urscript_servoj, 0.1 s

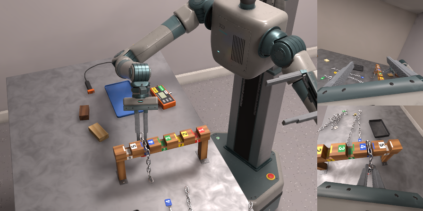R joints 64 15 -55 100 -125 85 18, 680 74 101, 37 46 -80, 78 -63 0, 14. L joints 7 51 64 138 -83 80 30, 421 452 388, 91 -42 -7, -35 -84 41, 128. Torso joints 658. Camera 1346 1004 1247, -48 -59 -65, -77 64 -2
servoj([1.1228, 0.2581, -0.9639, 1.7487, -2.1780, 1.4764, 0.3092]) # right
rq_move(226) # right
servoj([0.1185, 0.8893, 1.1231, 2.4028, -1.4461, 1.3942, 0.5234]) # left
rq_move(0) # left
set_torso([0.658])

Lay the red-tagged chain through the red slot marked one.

servoj([1.2078, 0.2533, -0.9105, 1.7567, -2.1017, 1.5633, 0.3266]) # right
rq_move(255) # right
